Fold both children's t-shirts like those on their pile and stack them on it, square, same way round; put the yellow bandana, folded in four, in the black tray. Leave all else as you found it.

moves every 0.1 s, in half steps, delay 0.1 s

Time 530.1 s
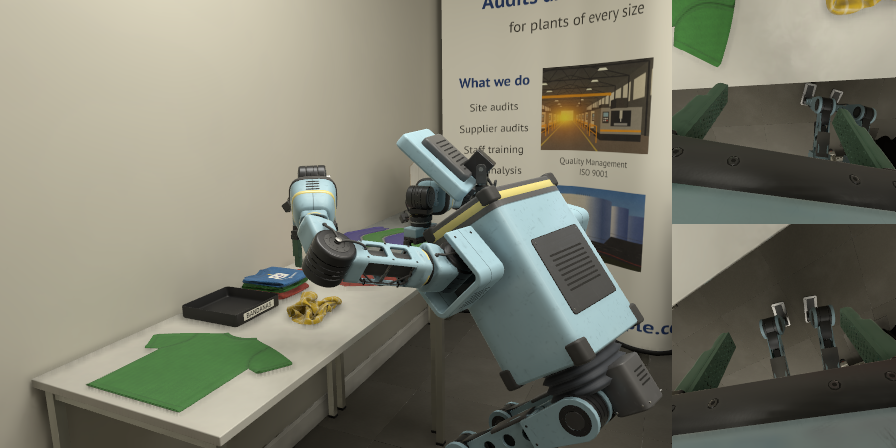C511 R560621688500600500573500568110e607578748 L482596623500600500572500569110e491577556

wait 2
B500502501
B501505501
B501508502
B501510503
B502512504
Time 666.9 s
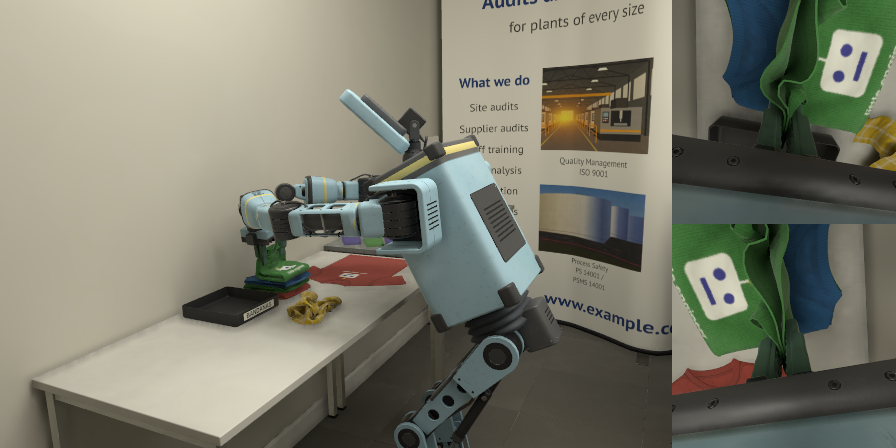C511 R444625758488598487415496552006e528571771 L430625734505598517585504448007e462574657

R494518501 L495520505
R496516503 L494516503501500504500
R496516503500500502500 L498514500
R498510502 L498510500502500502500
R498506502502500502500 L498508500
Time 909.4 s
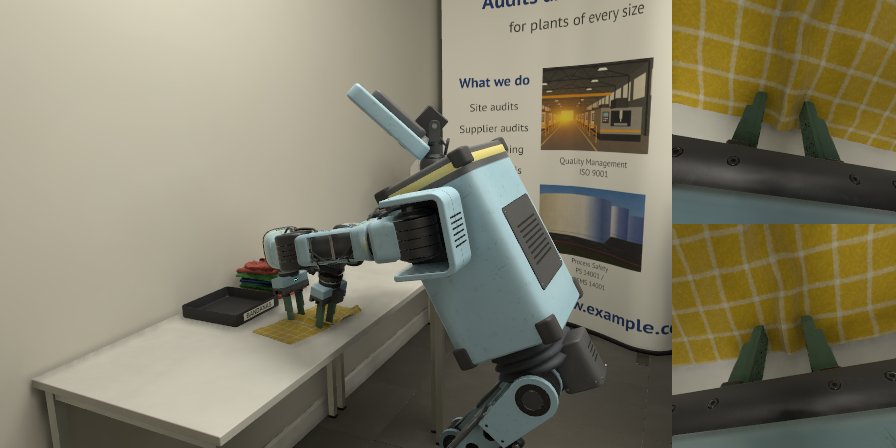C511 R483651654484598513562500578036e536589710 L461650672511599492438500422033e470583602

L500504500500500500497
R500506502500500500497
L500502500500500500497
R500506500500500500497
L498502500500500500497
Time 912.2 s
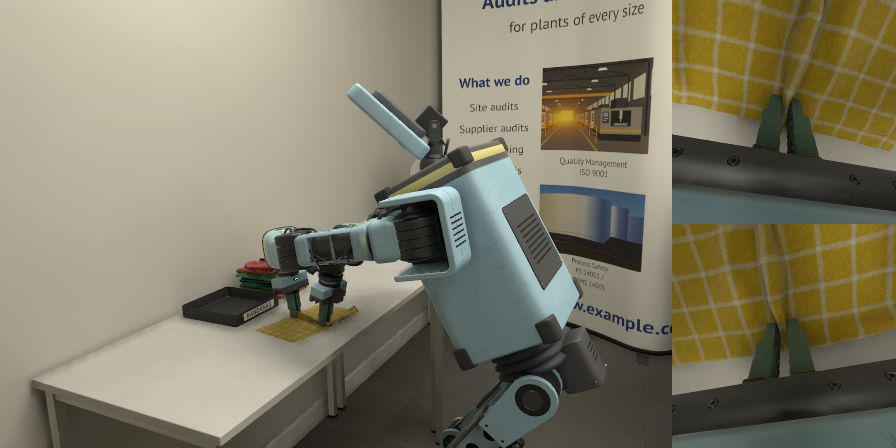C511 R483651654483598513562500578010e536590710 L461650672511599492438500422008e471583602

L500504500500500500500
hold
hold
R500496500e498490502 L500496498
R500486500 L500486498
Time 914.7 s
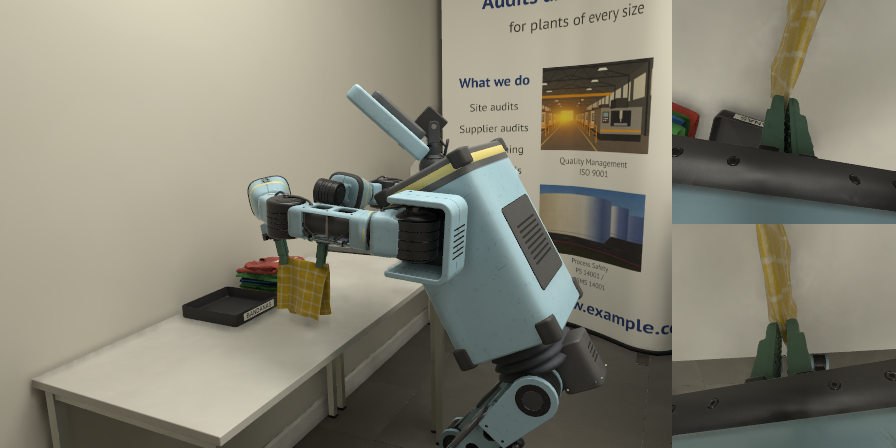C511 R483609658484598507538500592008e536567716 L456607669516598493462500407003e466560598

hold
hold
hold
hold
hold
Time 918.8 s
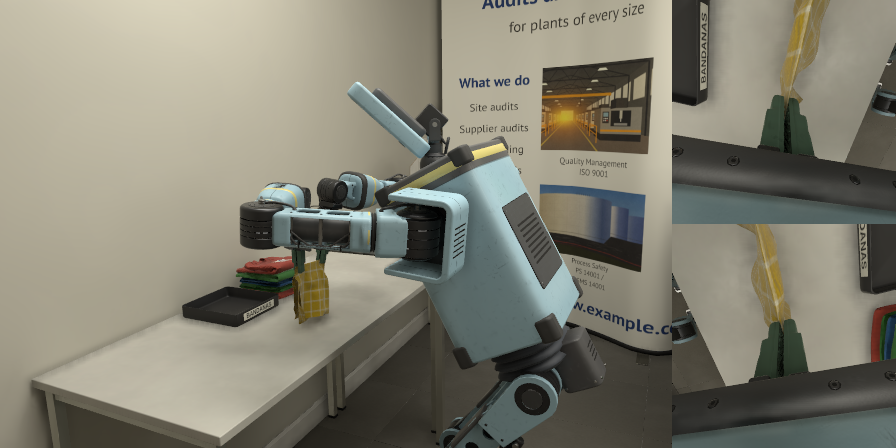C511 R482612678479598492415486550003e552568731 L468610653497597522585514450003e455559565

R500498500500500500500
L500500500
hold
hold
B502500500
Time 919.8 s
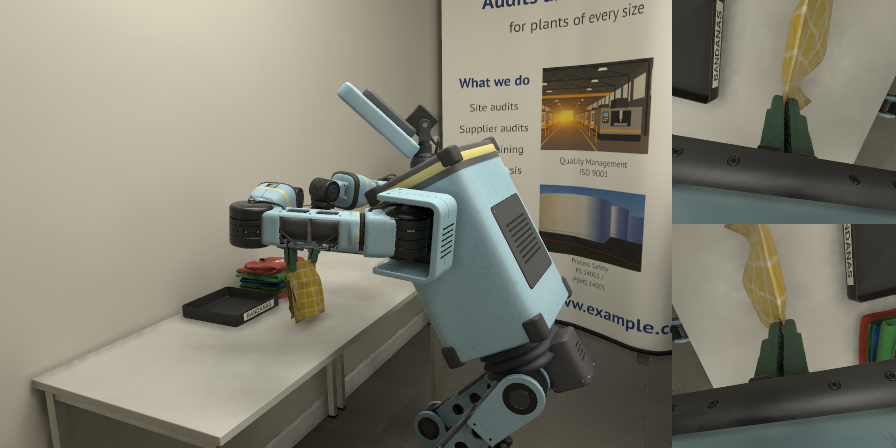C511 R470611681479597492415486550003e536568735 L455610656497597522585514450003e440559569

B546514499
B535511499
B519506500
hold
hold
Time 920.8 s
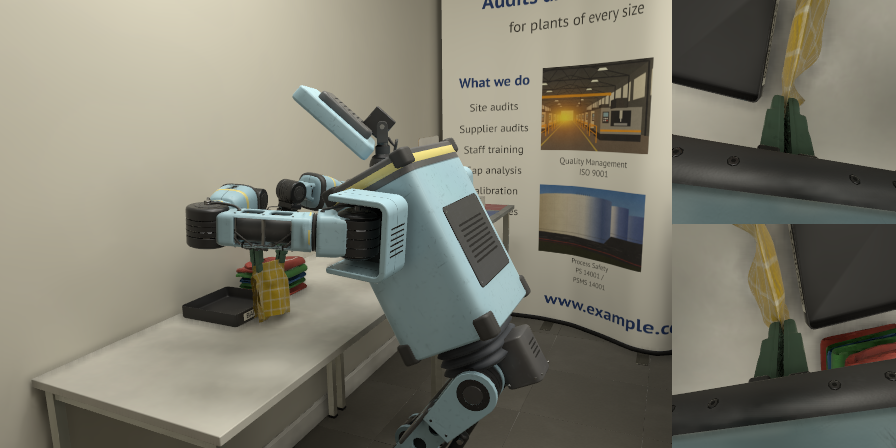C511 R451612685479598492415486550003e521568739 L437610660497597522585514450003e424559573

hold
hold
hold
hold
hold
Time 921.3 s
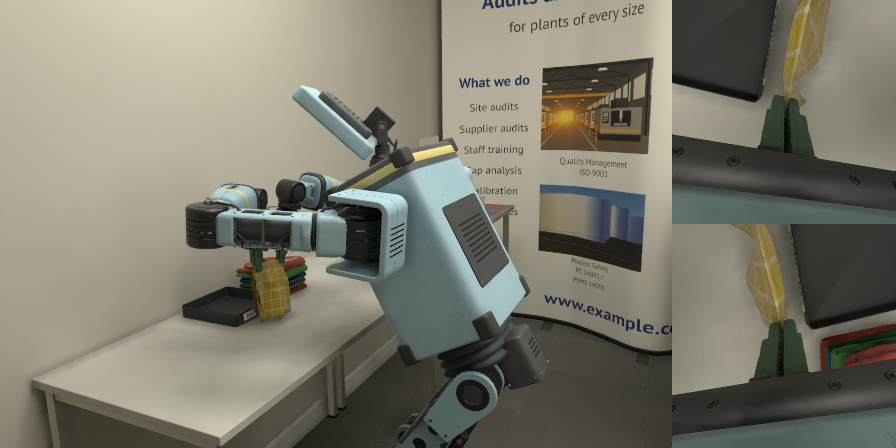C511 R451611685479598492415486550003e521568739 L437610660497597522585514450003e424559573

hold
hold
hold
hold
hold
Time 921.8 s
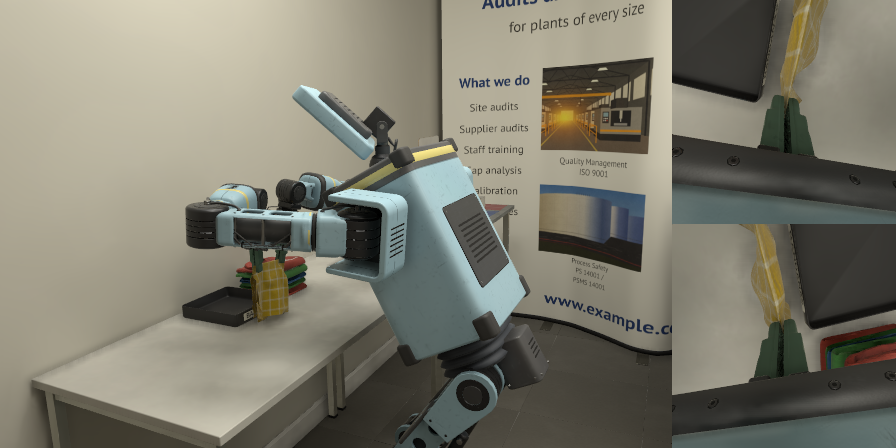C511 R451611685479597492415486550003e521568739 L437610660497597522585514450003e424559573

hold
hold
hold
hold
hold
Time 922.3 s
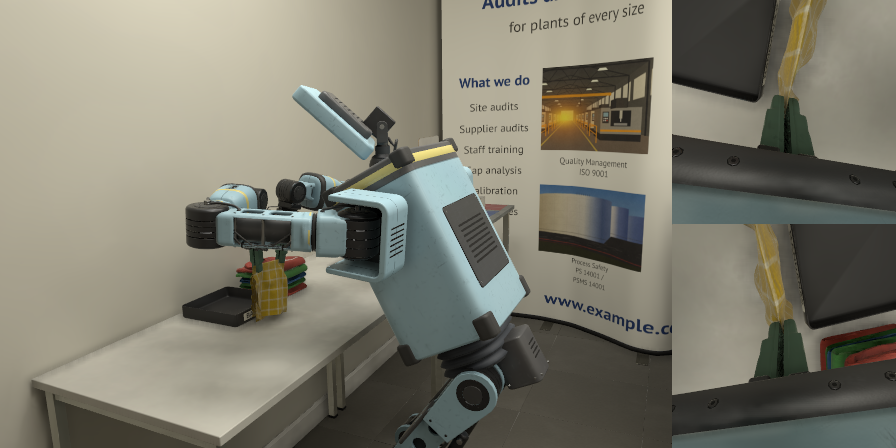C511 R451611685479597492415486550003e521568739 L437610660497597522585514450003e424559573

hold
hold
hold
hold
hold
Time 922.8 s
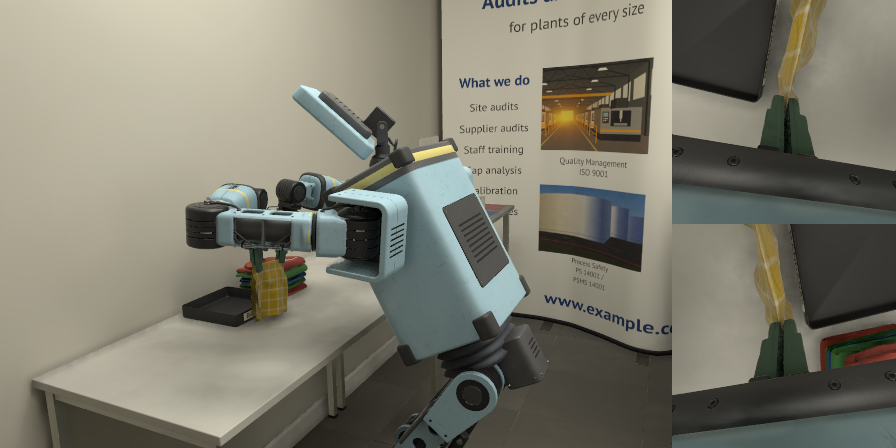C511 R451611685479597492415486550003e521568739 L437610660497597522585514450003e424559573

hold
hold
hold
hold
hold
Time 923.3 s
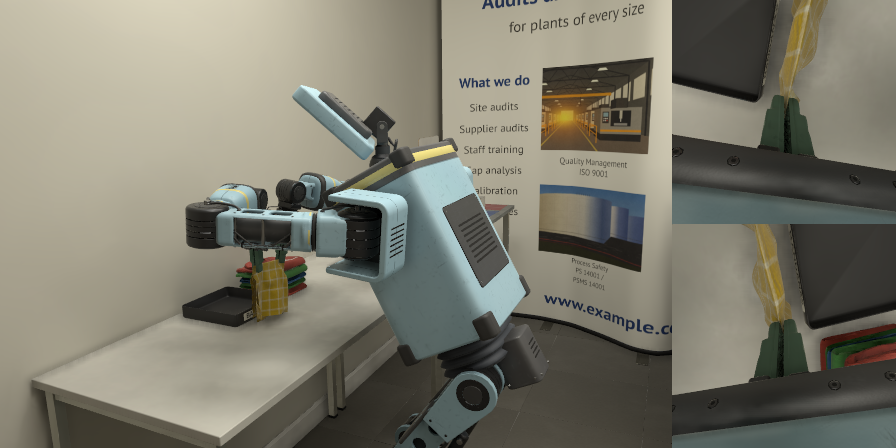C511 R451611685479597492415486550003e521568739 L437610660497597522585514450003e424559573

hold
hold
hold
hold
R496502503 L496504503
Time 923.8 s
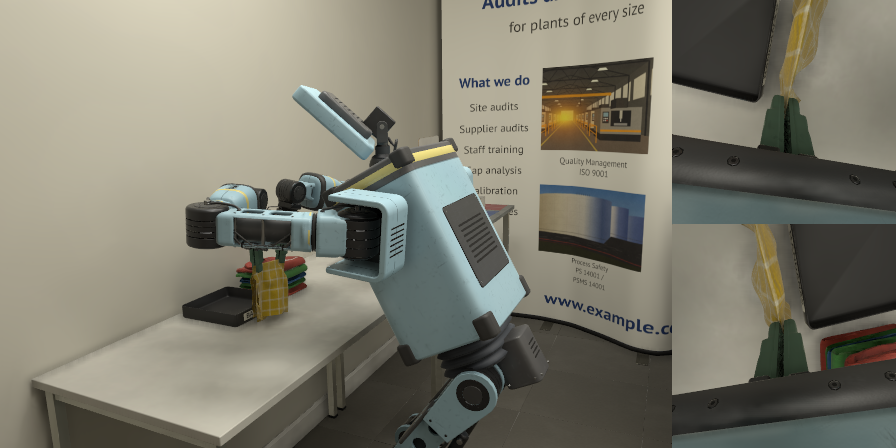C511 R451611685479597492415486550003e521568739 L437610660497597522585514450003e424559573

R491506506 L491506506
R487510508 L487510508
R484512511 L483512509
R478514514 L478514512
R472514515 L472514515
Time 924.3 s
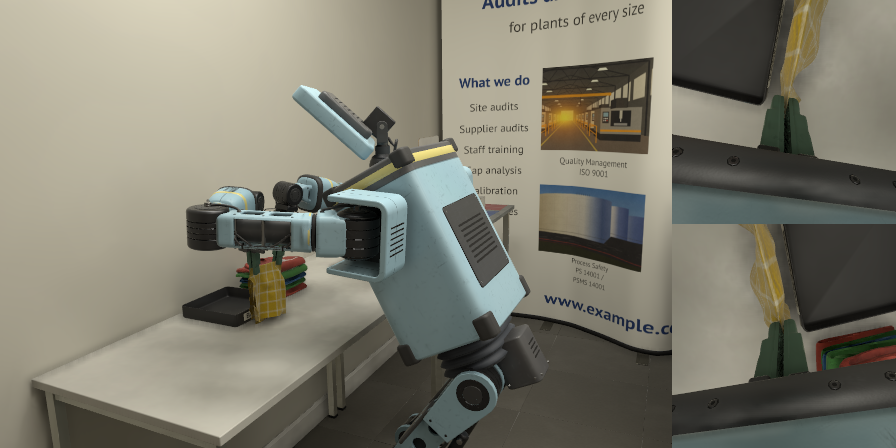C511 R447614688479598492415486550003e520569738 L433612663497597522585514450003e424560575

R466514518 L469514519
R465512520502500502500 L465512522500498502500
R463510522503500504500 L463508522503500504500
R461508523503500504500 L463508522503500504500
R463508522505500503500 L463510522503500504500
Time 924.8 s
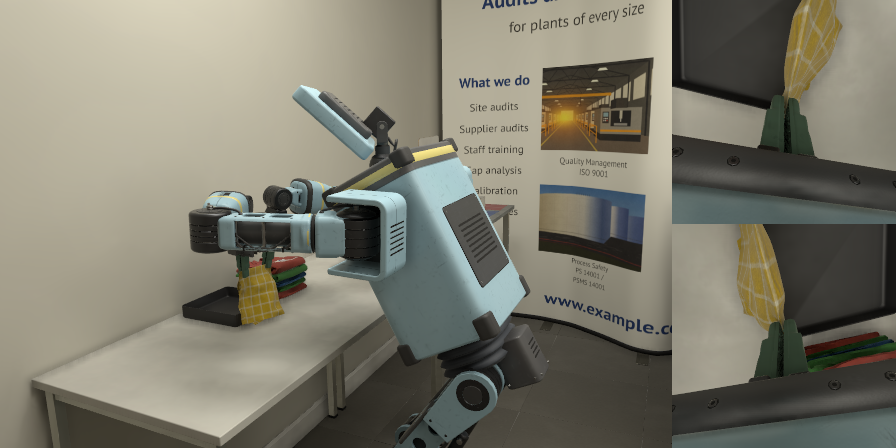C511 R438617693478597493415484550003e516571735 L423615668496597523585516450003e425563579

R465510520 L465512522
R466516518505500503500 L467516520504500501500e502506514
R468522517e486504486 L470522517504500501500
R470528517504500501500e486504486 L472528517505500503500
R472530517504502501500 L472532517505500503500
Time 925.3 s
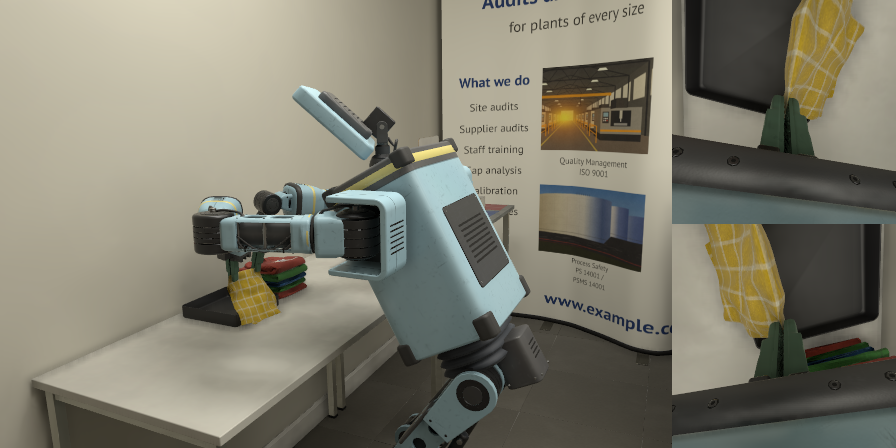C511 R429622698477597497415481549003e512572731 L415620673494596526585519450003e426566583

R474536516504502501500 L474538514504500501500
R476534514504500501500 L476534514504500501500
R480538511506500501500 L480536511504500501500
R482536511506500501500 L482538511504500501500
R482538511506502501500 L484540511504500501500
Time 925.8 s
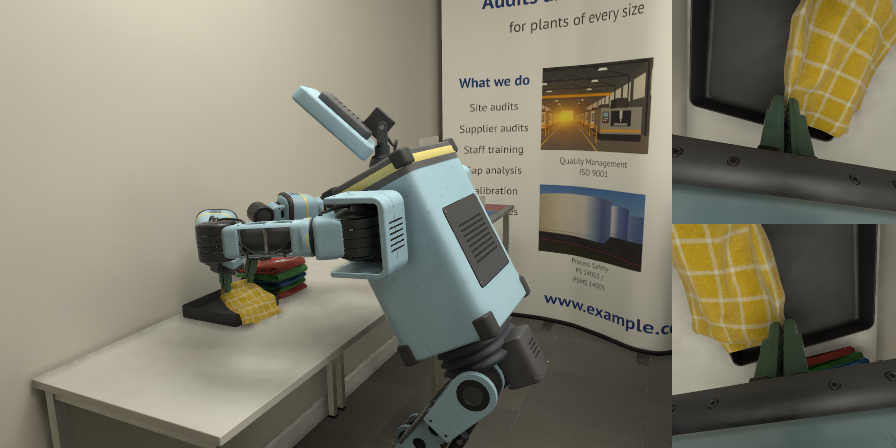C511 R423632702476597502416478549003e509576727 L408630677493595529584522451003e427572586

R482540511506502501500 L484540511504502501500
R480538511 L482538511504500501500
R480534511504500501500 L480536511504500501500
R480532511504502501500 L480532511504500501500
R480530511504502501500 L482530511504500501500
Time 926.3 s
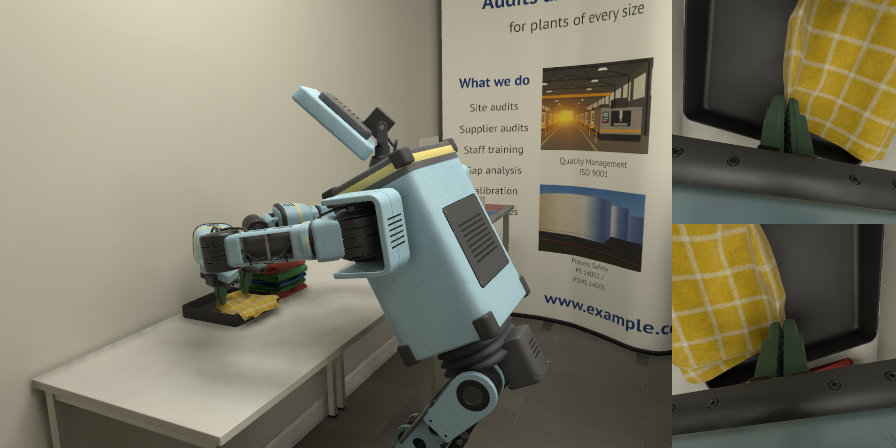C511 R418642705476597506416476549003e505581722 L403640680492594533584524451003e428579589

R482524511504500501500 L484524511e507508515
R485518508 L485520508502500502500
R489512506502500502500 L489512508
R493510505 L493510505
L494504503
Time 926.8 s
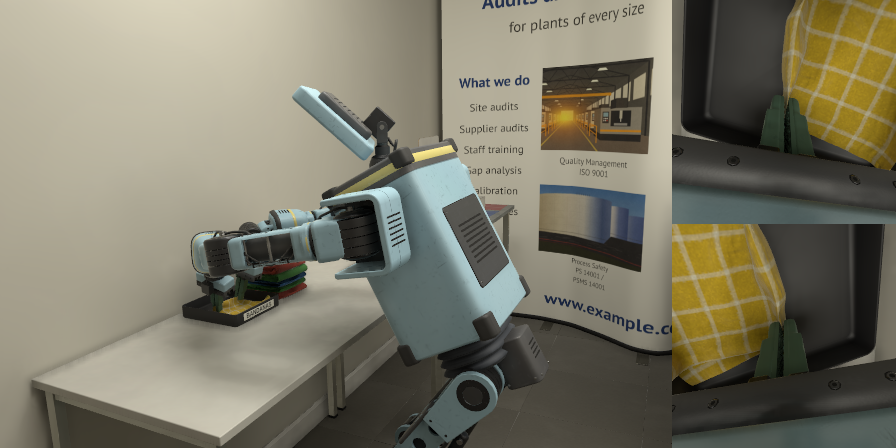C511 R414647707475596508417474549003e503583718 L400645682491593535583526451003e430581592

R498502500
hold
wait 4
R500498500
hold
hold
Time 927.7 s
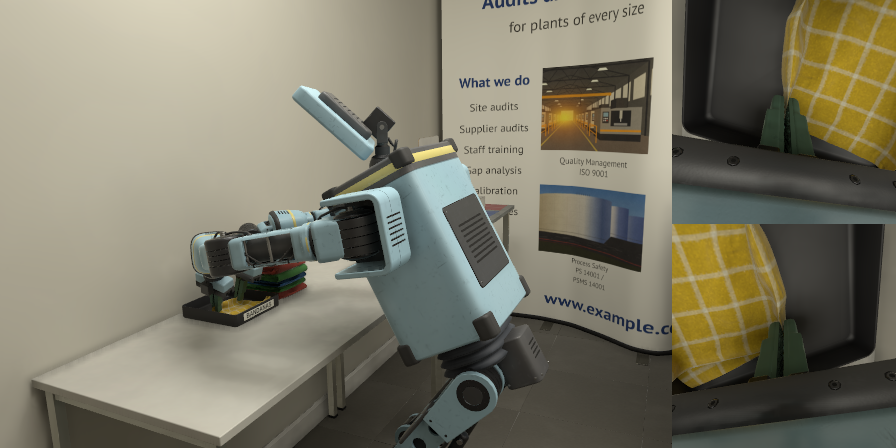C511 R414647707475596508417474549003e503583718 L399645682491593535583526451003e430581592

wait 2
R494502503 L496500501
R491502506 L493502505
R485502508 L487502508
R482502511 L484504511
R480502511502500502500 L480504511502500502500
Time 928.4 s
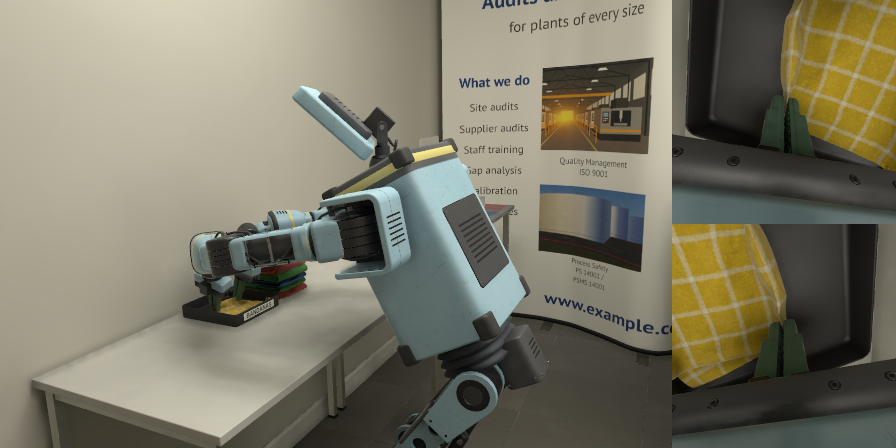C511 R412647708475596508417474549003e501583714 L397645683491593535583526451003e431582595

R480502511 L480504513
R480502511 L480502513
R480502511500500502500 L482504513
R484504511 L485504508500500502500
R489502508 L489502506
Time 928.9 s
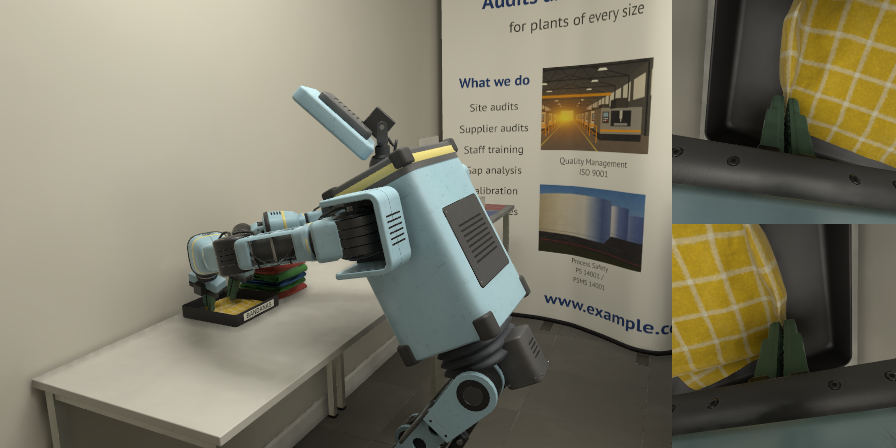C511 R406648711474596509417473548003e497583707 L392646687490593536583527451003e434583601

hold
R498500500 L498502502
hold
hold
R496500503 L498500502
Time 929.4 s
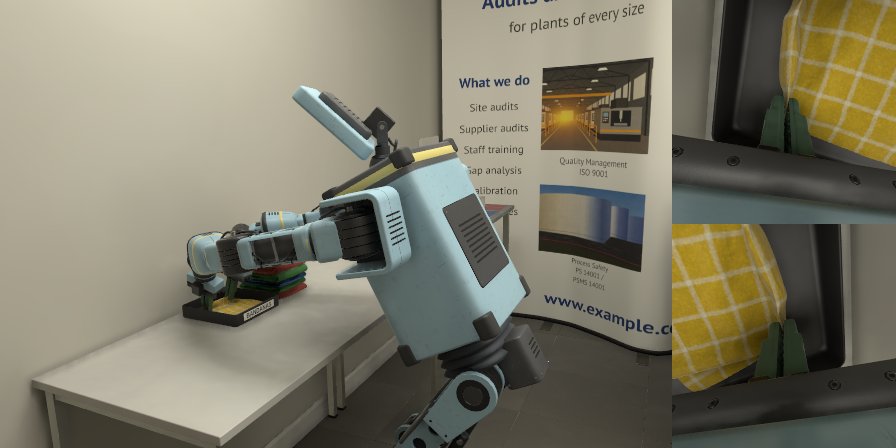C511 R406648712474596509417473548003e496583706 L391647687490593536583528452003e435583602

R493500505502500502500 L495500505
R491500508 L493502509502500502500
R491502510 L491502510
R491500508500500502500 L493502507
R493500505 L495502505
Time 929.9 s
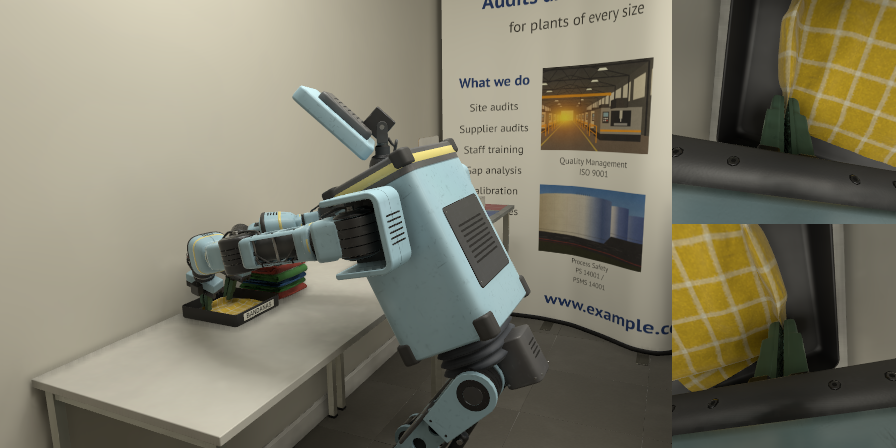C511 R404648714473596510417472548003e494582702 L389646689489592537583529452003e437583606

L496502503500500502500
L498500502
R500500502
hold
R500502502500500500517 L500500500500500500517
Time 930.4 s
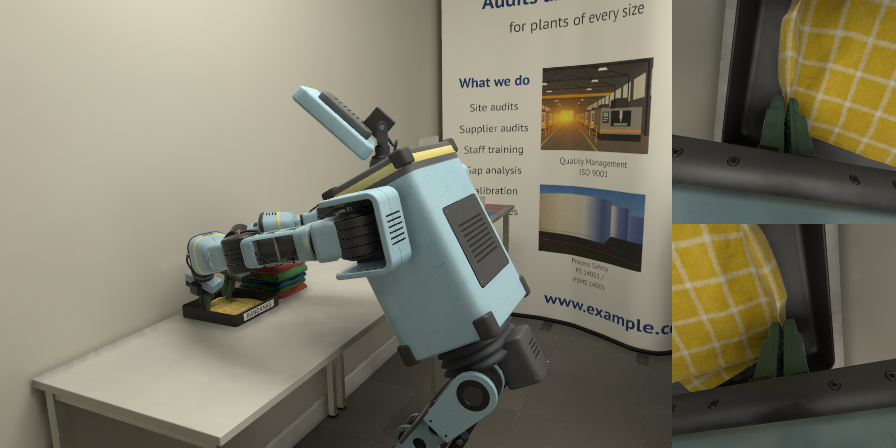C511 R403648714472596510417471548003e494582701 L389647689488592537582530452003e437583606

hold
hold
hold
hold
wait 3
R500494500500500500503 L500496500500500498503
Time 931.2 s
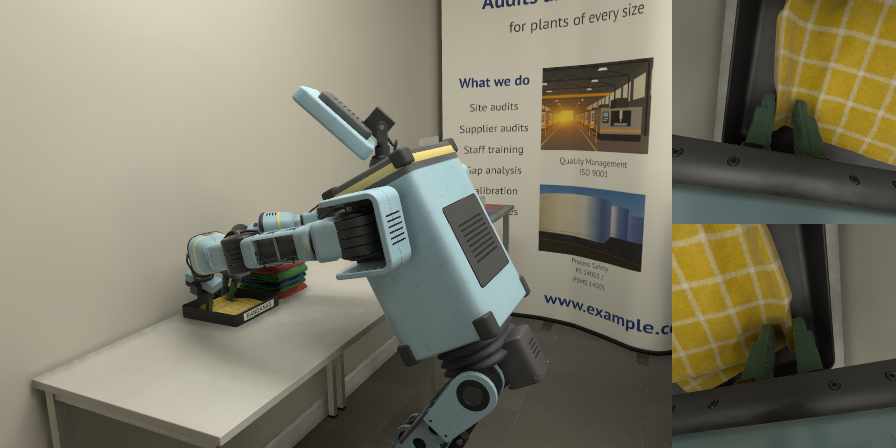C511 R403648714472596510417471548020e494582701 L389647689488592537582530452020e437583606

R500488498 L500492498500500498503
R502482498 L500484498
R504478497 L499480496498500500497
R504474497500500498500 L501476496
R504474497498502498500 L503476493
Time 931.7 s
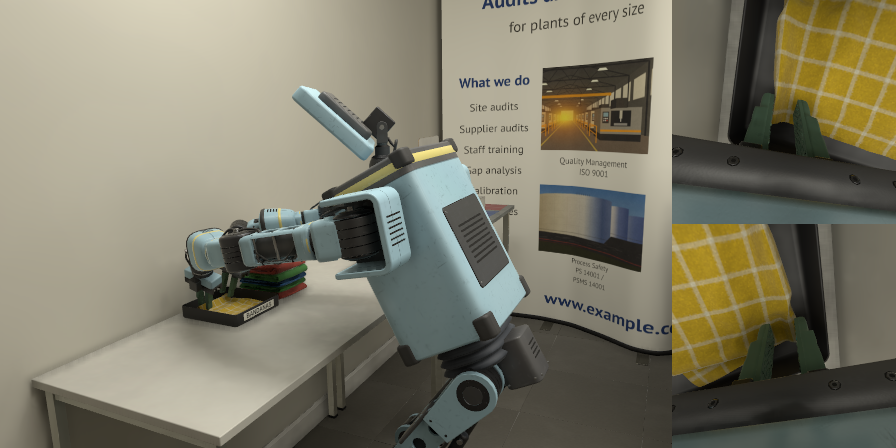C511 R404643714473596510417471548023e495580704 L389642689489593536583528451020e436581605

R507474493498506498500 L504476489500500498500
R509474494496512499500e507480521 L504476487497500496500
R513476494494522499500 L506478485495500497500
R515478492494530501500 L509478480493500497500
R518480489494534501500 L510480474493498495503e486480478
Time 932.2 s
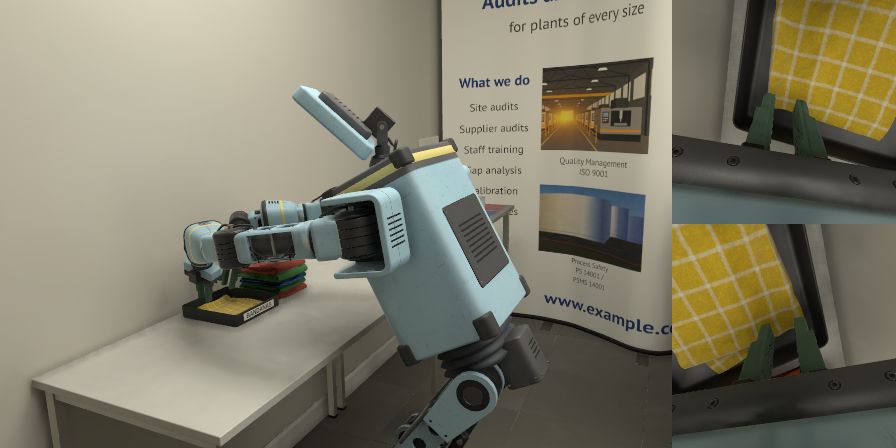C511 R406636712474596511426474562023e497576710 L391636685491594533583525451020e433578600

R520480487492534501500 L510480472493498495500
R522482486492534501500 L513484469493500497500
R524486486492534501500 L516486471491500497500
R524488486492534499500 L514486471491500495500
R524490486492534499500 L516488473493500495500
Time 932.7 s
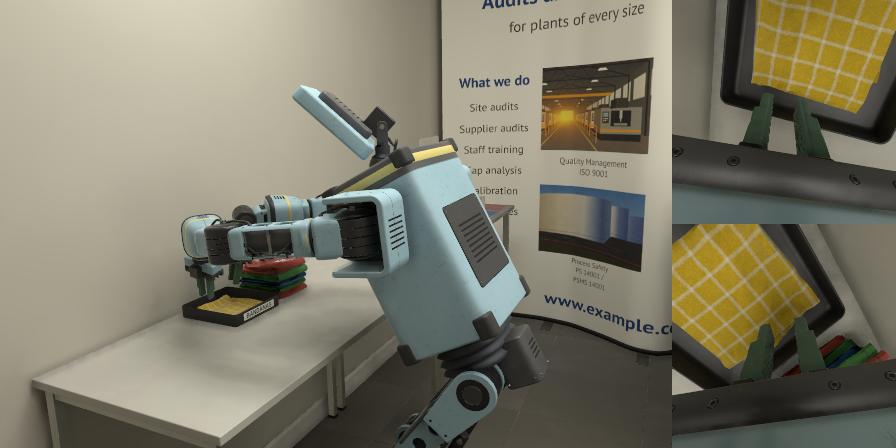C511 R412632708477597512449478583023e500575716 L394632677494596526585519450023e429573593

R522492486492534501500 L516492475493498495500
R522494486492534501500 L515494479493498497500
R522498488492536501500 L516498485493500497500
R520500487492536501500 L516500489493500497500
R520504487492536501500 L517502491493500497500
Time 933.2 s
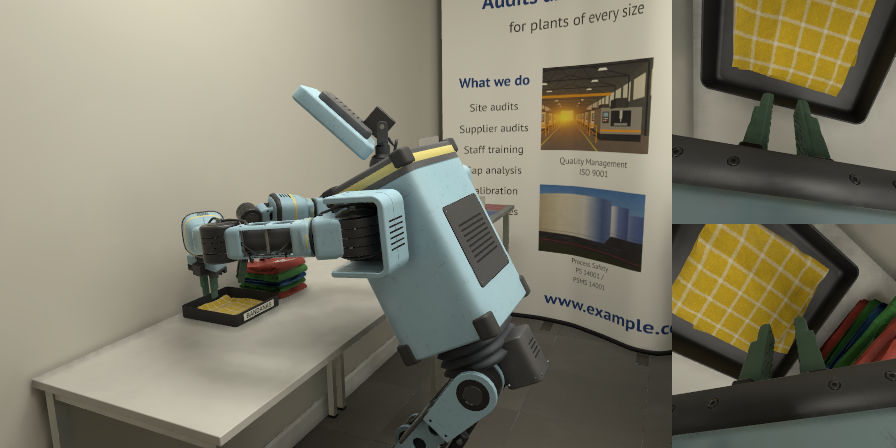C511 R418630705479597512480483596023e503576720 L399631672497598521586513450023e428572590

R520506487490536504500e508502513 L517502491493500497500
R520506489490538504500 L515504493493500495500
R520506489492538503500 L515504495493500495500
R520510487492538501500 L517508495493500497500
R520510487490536502500 L518508497493500497500
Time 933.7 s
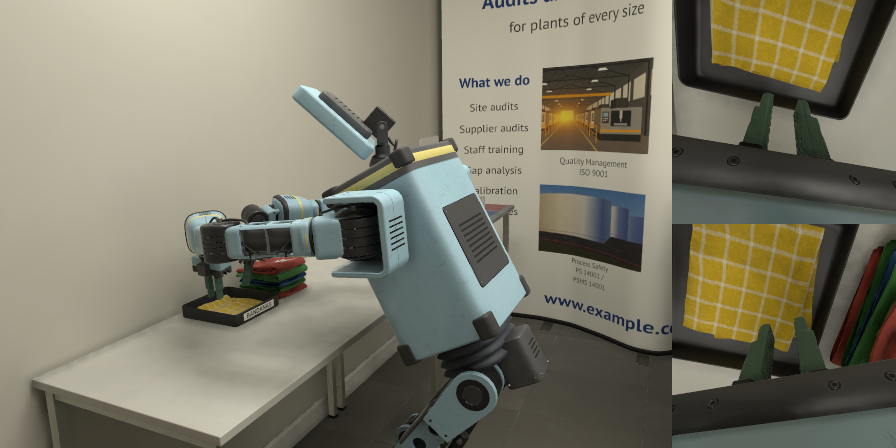C511 R423632701481597512514491599023e506578723 L403632670500599515586507450023e428572590

R518512487490536504500 L516510499493500497500
R518514489492534503500 L516512501493500497500e505498507
R516516489494532501500 L516514501495500497500e504498510
R515514490494528501500 L514512502495500497500
R513514490494522503500 L511510502
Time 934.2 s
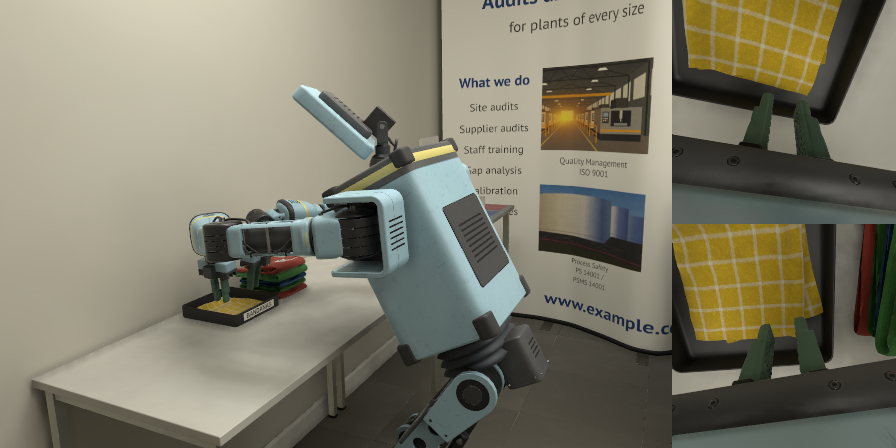C511 R428636698482598511544498590023e508581725 L407635671503599510586502449023e429573593

R511512494494520503500 L511510502496500499500
R507508495496516501500 L509508503
R506506497498510500500 L507506503
R504504497
R502502500500502500500 L500502500
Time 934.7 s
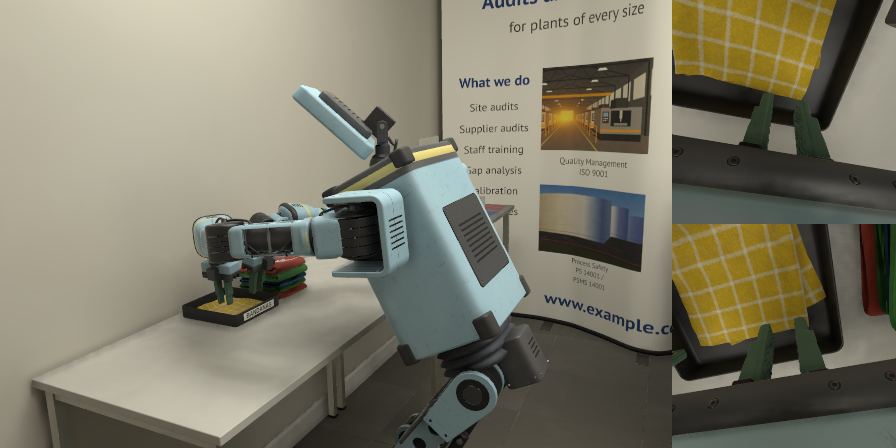C511 R430638697482598511554501584023e509584725 L409637671504600508586500449023e430573595

hold
hold
R500504500500500500513 L500504500500500500513
R500510500 L502510500
R500516498 L502516502
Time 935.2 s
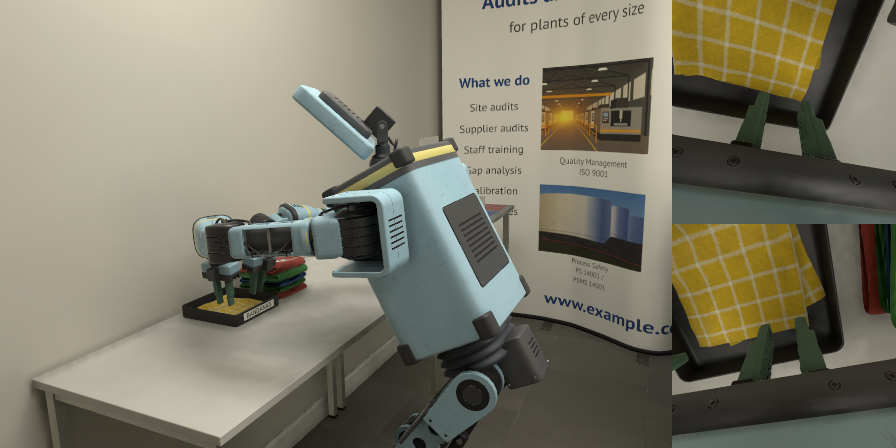C511 R430639697482598511555501584036e509584725 L409638671504600508586500449036e430574595

R500520498 L502520502498500500500
R502522498 L502522502
R502524498 L502524502
R502524498 L502524500
R500522498 L502524500
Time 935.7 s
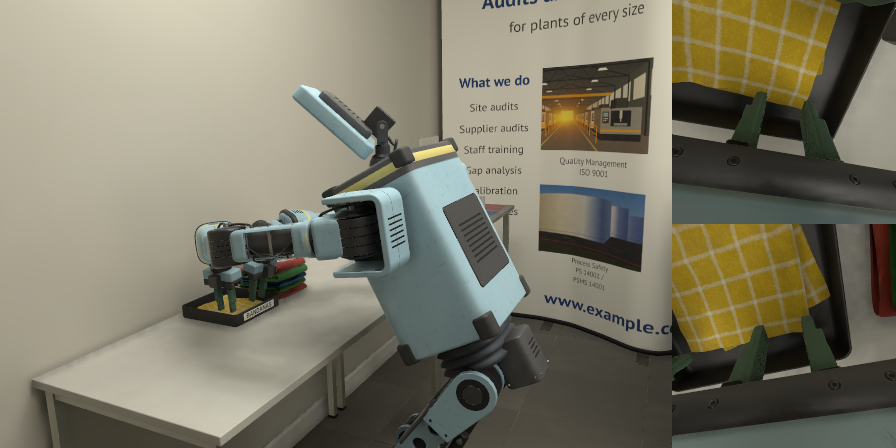C511 R430645696482598511555501584036e509587724 L410644672504600507586500449036e431577596

R500522498e500504498 L502522502
R502522498 L502520502498500500500
R502516498 L500516500
R502514498 L500512500
L500508500
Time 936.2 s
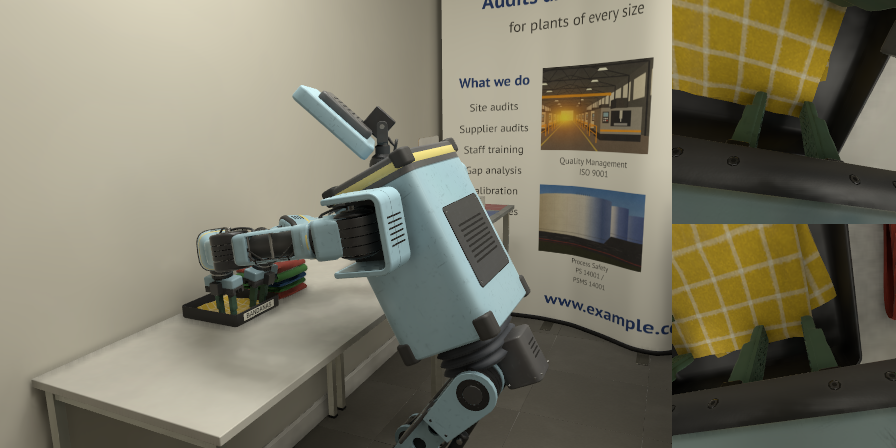C511 R430650696482598511555501584036e509589724 L410649672504600506586500449036e432580597

R500502500
hold
hold
R498502500 L498502502
R496504501 L497504505
hold
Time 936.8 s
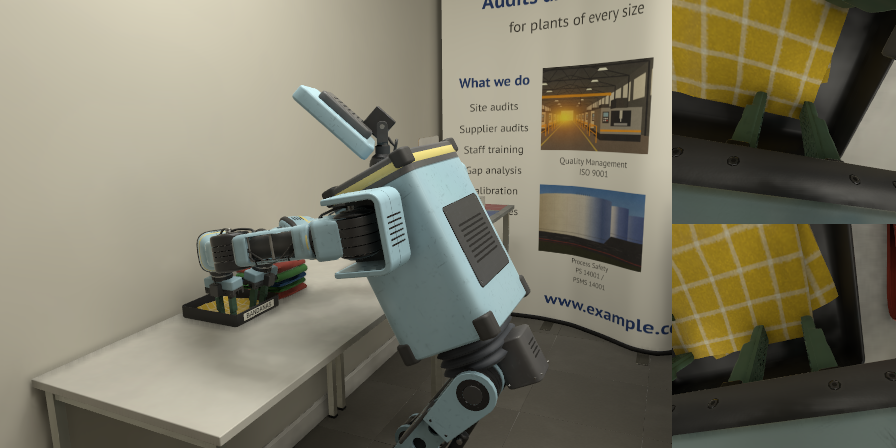C511 R430650696482598511555501584036e509589723 L410649672504600506586500449036e432580598

hold
hold
R500502500 L500504500
R500504500 L500506500
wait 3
R500506500
hold
hold
L498506500500500500497
L496506503
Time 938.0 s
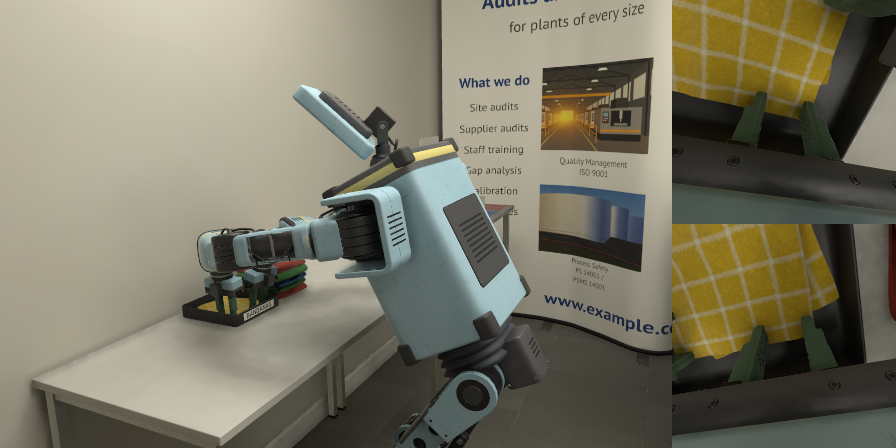C511 R430651696482598511555501584036e509589723 L409649672503600506586501449033e432580598

L496506503500500498497
L496506503
L496506501500500500497
L496506501
L496506501498500498497
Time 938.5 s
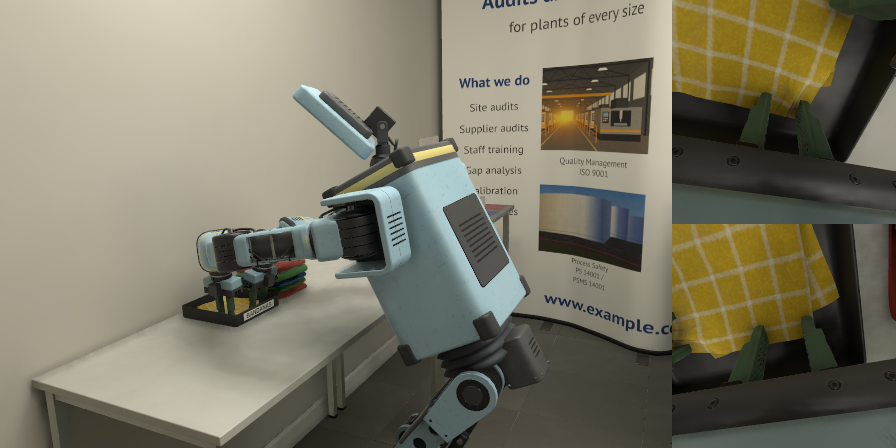C511 R430651696482598511555501584036e509589723 L408649673503600506586501449027e433581599

L494506503
L494506503500500500497
L494506503
L496506501500500500497
L496506501
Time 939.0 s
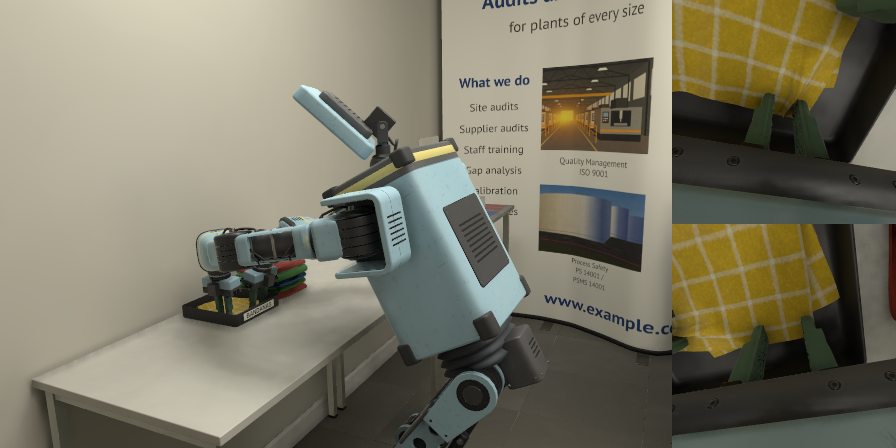C511 R430651696482598511555501584036e509589723 L407649674503600506586501449018e434581601

L494506501500500498497
L494506501
L494506501498500500497
L494506503
L496506501500500500497
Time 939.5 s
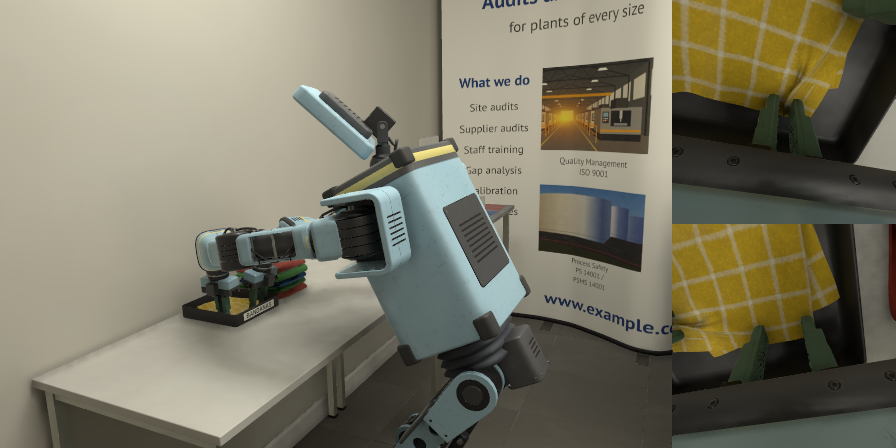C511 R430651696482598511555501584036e509589723 L406649675503600506586500449012e435581603

hold
L500506498500500500497
hold
L498506498500500500497
hold
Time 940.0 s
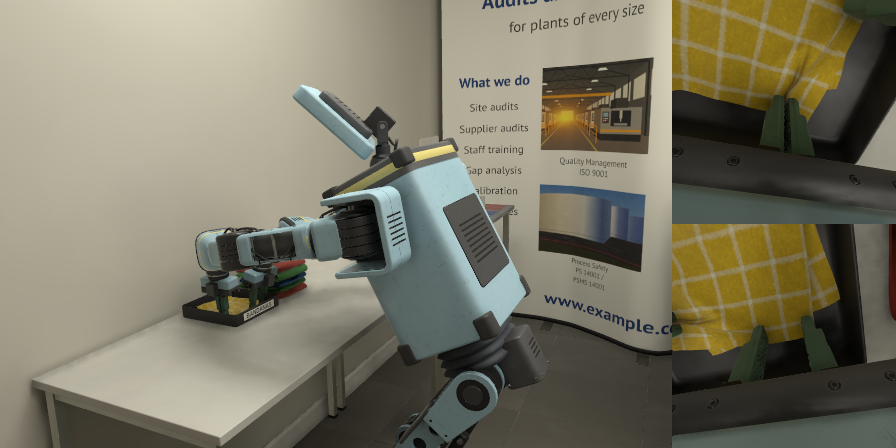C511 R430651696482598511555501584036e509589723 L406649675503600506586500449002e435581602

L498504498
L498498498
L497490496
L498490498498500500507
hold
L498500500
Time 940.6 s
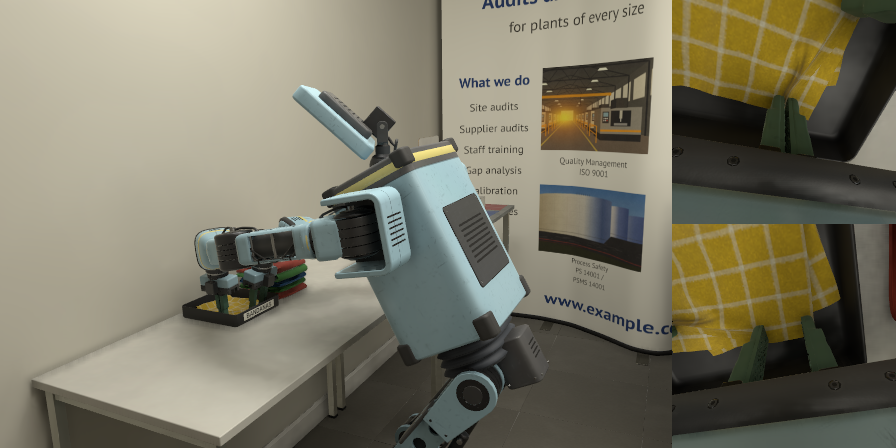C511 R430651696482598511555501584036e509589723 L406648674503600506586500449002e434580602

hold
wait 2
L500500498500500500534
L502500498
L501500496
L501500496
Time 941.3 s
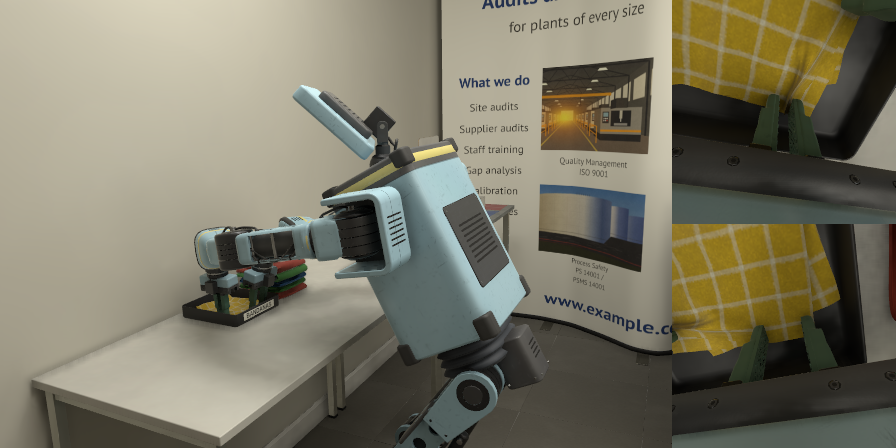C511 R430651696482598511555501584036e509589723 L406648674503600506586500449026e434580601

L501500496
L504500497
hold
hold
hold
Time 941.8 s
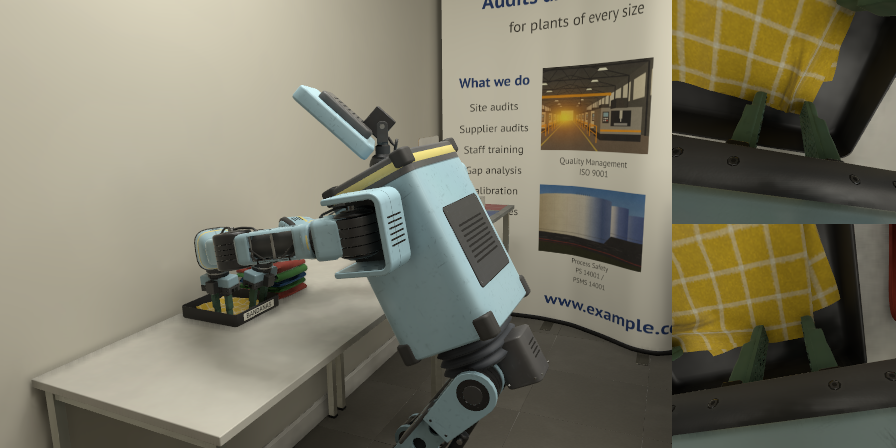C511 R430651696482598511555501584036e509589723 L407647673503600506586500449036e433580600

L500506500
L500510500498500500500
L502512500
L502512502498500502500
hold
hold
